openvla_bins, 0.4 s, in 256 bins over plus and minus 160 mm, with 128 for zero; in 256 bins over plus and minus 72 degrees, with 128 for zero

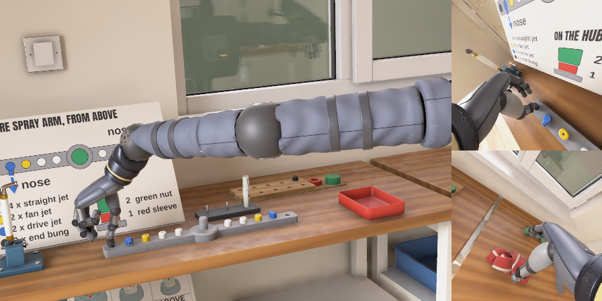R 678 -149 1513, 5 97 24, -18 -23 96, 96, tips 15 -12 123, 21 106 124, 4 106 125, -13 107 122, -28 104 102. L -257 170 1303, 6 96 26, 99 -3 -14, 20, tips 16 -30 124, 24 -65 125, 6 -65 125, -10 -41 66, -21 -39 60. Base. Camera 1314, -6 -97 -24

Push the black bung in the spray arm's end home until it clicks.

128 128 128 128 128 128 255 128 128 128 128 128 128 128 128 128 128 128 128 128 128 128 128 130 127 128 128 128 76 127 130 129 128 128 128 128 128 128 128 128 128 128 128 128 128 128 128
